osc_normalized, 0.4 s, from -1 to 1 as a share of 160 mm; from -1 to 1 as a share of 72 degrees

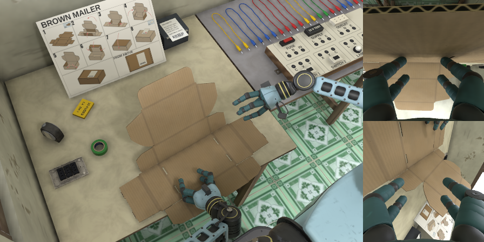R 496 -103 125, 26 83 -50, 1 51 86, 66, tips 19 -41 131, 19 41 132, -19 41 131, -19 -40 131. L 400 158 30, 85 -3 -52, 4 100 0, 58, tips 19 37 131, 19 -37 131, -19 -35 131, -19 35 131. Base. Camera 94 435 1098, 42 -30 -86, -53 -85 3

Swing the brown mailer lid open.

[-0.074, 0.396, -0.217, -0.376, 0.066, 0.036, 0.06, 0.000, 0.041, 0.000, 0.000, -0.044, -0.001, 0.000, -0.049, 0.001, 0.000, 0.052, 0.000, -0.002, 0.000, 0.001, 0.000, 0.000, 0.000, -0.07, -0.006, -0.011, -0.001, 0.000, 0.006, -0.005, 0.000, 0.000, 0.000, 0.000, 0.000, 0.000, 0.000, 0.000, 0.000]
